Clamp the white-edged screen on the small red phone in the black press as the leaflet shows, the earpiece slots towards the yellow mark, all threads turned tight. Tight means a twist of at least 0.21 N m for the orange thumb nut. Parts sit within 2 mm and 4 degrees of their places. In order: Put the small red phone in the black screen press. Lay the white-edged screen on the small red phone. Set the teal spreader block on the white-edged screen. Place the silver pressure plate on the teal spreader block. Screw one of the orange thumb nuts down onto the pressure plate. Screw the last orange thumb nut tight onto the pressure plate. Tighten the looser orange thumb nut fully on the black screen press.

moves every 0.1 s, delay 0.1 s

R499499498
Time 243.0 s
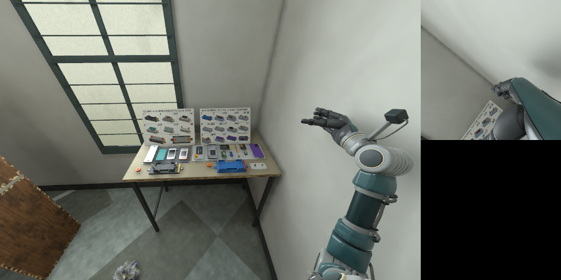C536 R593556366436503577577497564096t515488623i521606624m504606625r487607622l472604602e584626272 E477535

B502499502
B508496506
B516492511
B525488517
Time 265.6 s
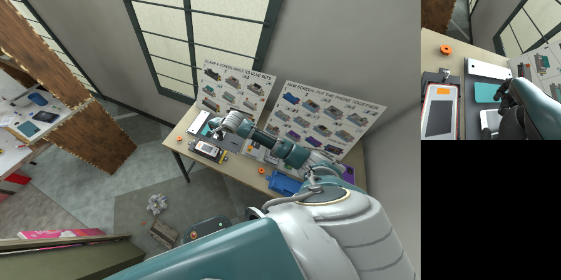C558 R508655360501600500445500584033t515514609i515581610m506543574r490540566l478539559e588607291 E482557

R507502509500481500500
R507503511500481501500
R509505513500481500500
R512510517500481500500
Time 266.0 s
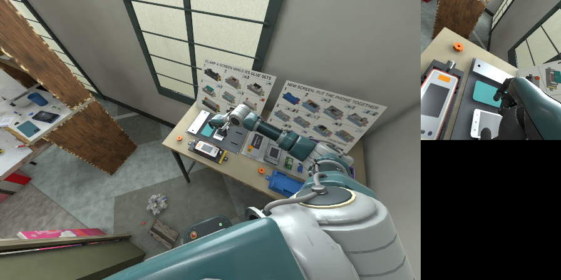C558 R511656365500600500425500566033t515514609i515581610m506543574r490540566l478539559e590601295 E482557

R514514521500482500500
R512515520500485501500
R509513516500488500500
R505508508501493500500
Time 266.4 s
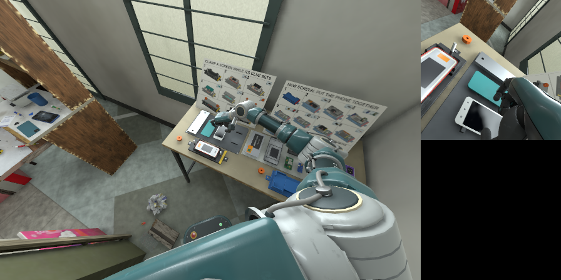C558 R516662373500600499412500547033t515514609i515581610m506543574r490540566l478539559e587600299 E482557

R502502501501497500500
hold
R500499498
R499501499
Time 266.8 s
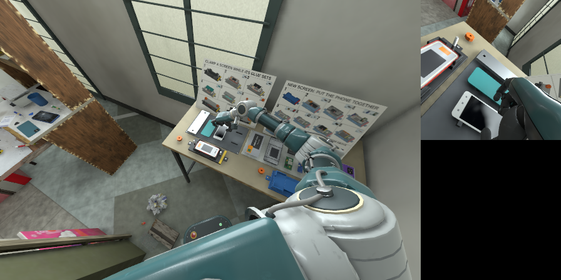C558 R517663374500600500410500543033t515514609i515581610m506543574r490540566l478539559e586600300 E482557

R499505498
R499510498
R499513497
R499513498
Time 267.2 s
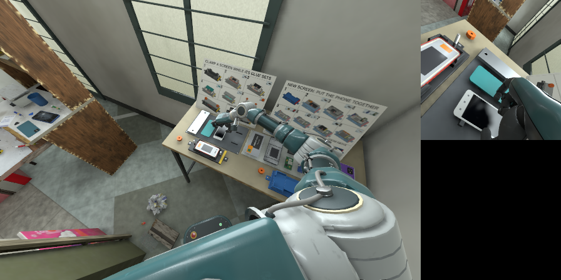C558 R517666374500600500410500543033t515514609i515581610m506543574r490540566l478539559e585601300 E482557

R499511498
R499508499
R499504499
hold
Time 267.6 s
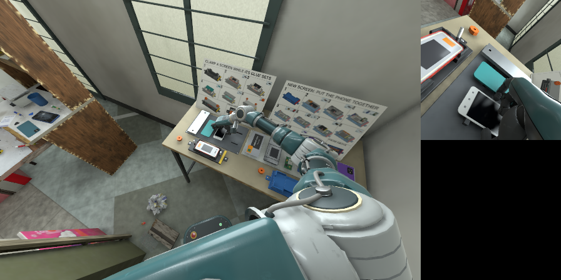C558 R517671374500600500410500543033t515513609i515580610m506543574r490540566l478539559e583603300 E482557

hold
Rt501505497i501495497
hold
Rt500501500i500499500
Rt499501501i500497501m500500499r500500499l501500499
Rt499503501i500496501m500500497r500500497l501500497
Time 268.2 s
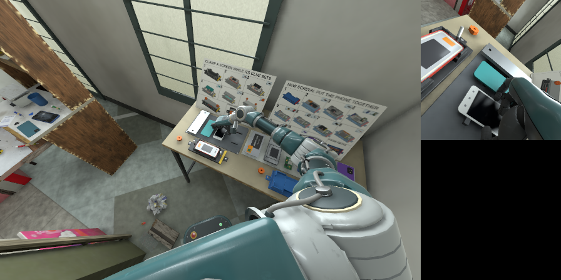C558 R517671374500600500410500543031t516516608i516579609m506543574r490540566l478539559e583603300 E482557

hold
Rt500504499i500496499m500500497r500500497
Rm500500497r500500497l500500498
Rm500500497l500500498
Rm500500497r500500497l500501498
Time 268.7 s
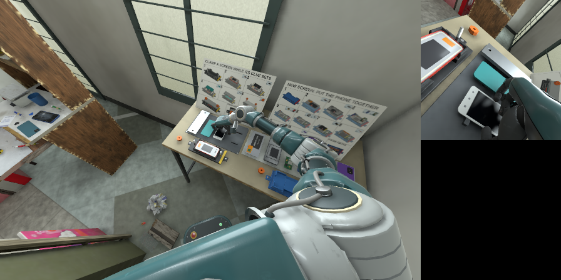C558 R517671374500600500410500543031t516515608i516579609m506544569r490540561l479539555e583603300 E482557

hold
Rm500500497r500501498l501501498
hold
R500499498
R500497498m500501499r500501498l500501499
R500491498500501500500
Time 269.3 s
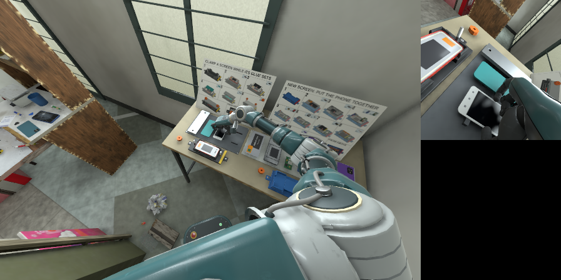C558 R517671374500600500410500543031t516515608i516579609m506544565r490541559l479540553e583603300 E482557

R499480498499503500500
R496472494498508501500
R492469489496514503500
R491475487496517503500
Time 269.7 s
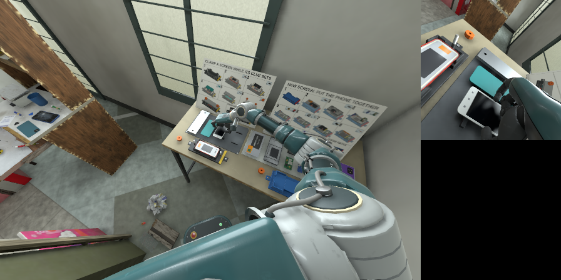C558 R516664373500600499412500547031t516515608i516579609m506545565r490542557l479541552e586601299 E482557

R492485489498519501500
R493493490499520500500
R492496490500520500500
R492498489500520500500
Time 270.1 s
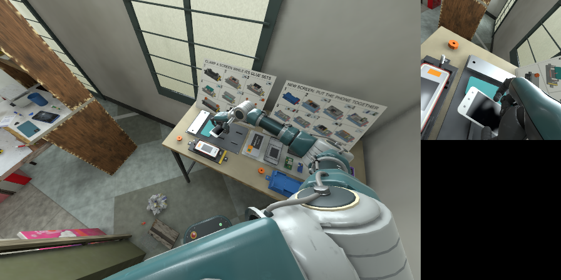C558 R513657369496600496427500569031t516515608i516579609m506545565r490542557l479541552e590600297 E482557

R491499488500520500500
R491499487500520500500
R491499487500520500500e494512492
R491499487500520500500
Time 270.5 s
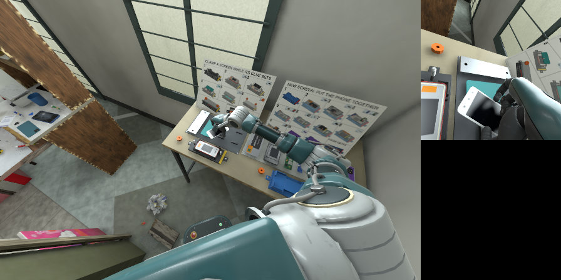C558 R510657365495600497449500586031t516515608i516579609m506545565r490542557l479541552e589604293 E482557

R490499487500520500500
R490500487500520500500
R491499487500520500500
R491499487500519499500
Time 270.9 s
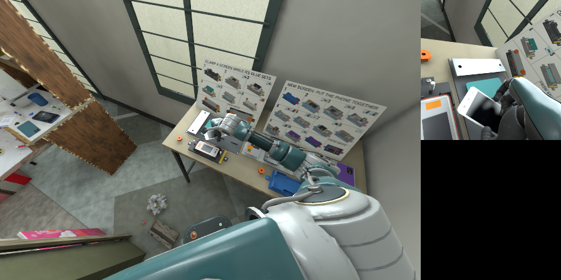C558 R507657360494600498476500597031t516515608i516579609m506545565r490542557l479541552e585611290 E482557

R491499487500519499500
R490500487500520500500
R491501487500520500500
R491501488500520499500
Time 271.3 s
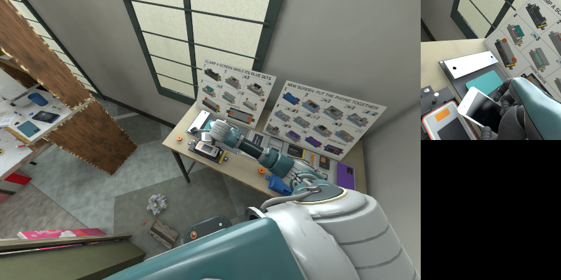C558 R504657355493600500504501600031t516515608i516579609m506545565r490542557l479541552e577618287 E482557

R492502488500519499500
R490505486500518499500e478512496
R488509481500515500500
R488511480500512500500
